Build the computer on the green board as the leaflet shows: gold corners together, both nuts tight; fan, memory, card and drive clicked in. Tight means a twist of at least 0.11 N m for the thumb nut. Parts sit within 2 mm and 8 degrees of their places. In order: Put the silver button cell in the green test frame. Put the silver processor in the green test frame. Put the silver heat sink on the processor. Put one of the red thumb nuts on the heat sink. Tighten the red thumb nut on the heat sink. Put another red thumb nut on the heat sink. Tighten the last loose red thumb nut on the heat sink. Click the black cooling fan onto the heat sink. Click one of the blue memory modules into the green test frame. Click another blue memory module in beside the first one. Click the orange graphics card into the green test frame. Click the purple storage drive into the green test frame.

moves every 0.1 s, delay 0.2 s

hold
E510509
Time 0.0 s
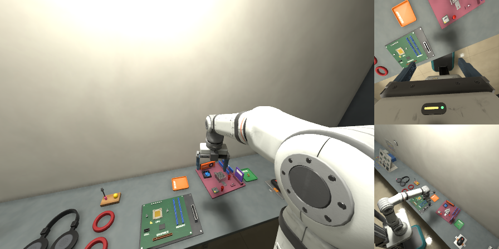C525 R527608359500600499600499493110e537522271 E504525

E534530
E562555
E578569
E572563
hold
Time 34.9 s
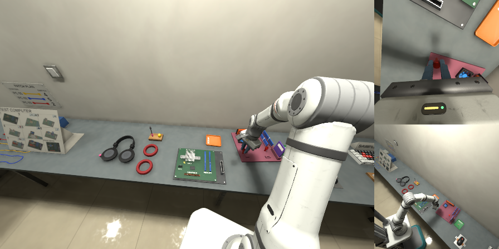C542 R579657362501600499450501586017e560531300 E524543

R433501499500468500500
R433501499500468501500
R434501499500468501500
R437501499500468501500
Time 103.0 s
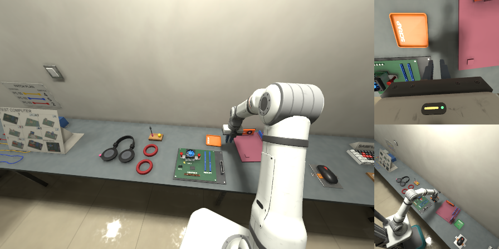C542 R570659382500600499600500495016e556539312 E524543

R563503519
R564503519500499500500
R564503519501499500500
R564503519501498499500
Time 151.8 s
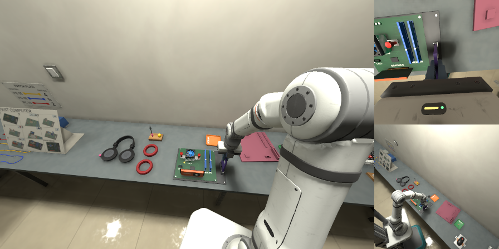C542 R552655345501600500600499490006e549523287 E524543

R500514500
R500515500
R500515500
R500512500
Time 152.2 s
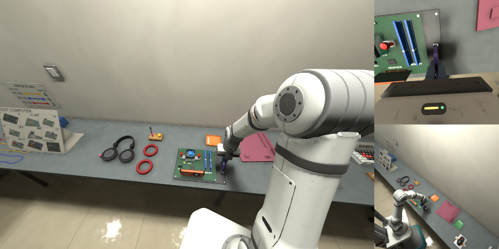C542 R552660345501600500600499490006e549525290 E524543

R500511500
hold
hold
R500508500
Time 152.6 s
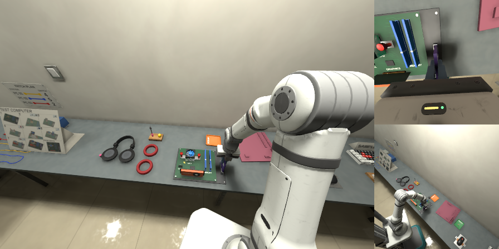C542 R552662346500600500600500490006e549526294 E524543

R500504499
R500500499
R500497499
hold
hold
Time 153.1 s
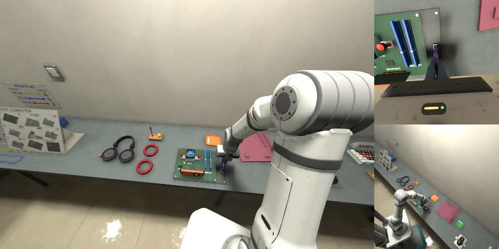C542 R552661345500600500600500490006e549526293 E524543

R500497500500500500510
R500497500500500500509
hold
hold
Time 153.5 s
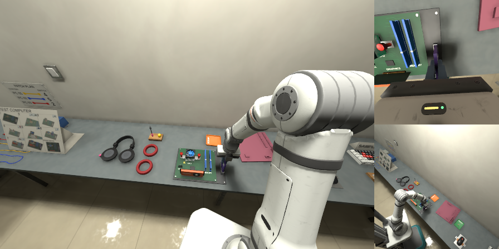C542 R552661345500600500600500490013e549526292 E524543

hold
hold
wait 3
R500493499
R500485499500500500540
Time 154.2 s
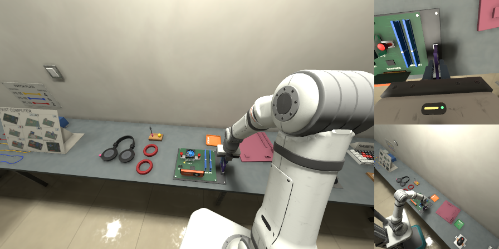C542 R552661345500600500600500490015e549526292 E524543

R500471500500500500540
R500461500500500500540
R500455500500500500533
R500456499
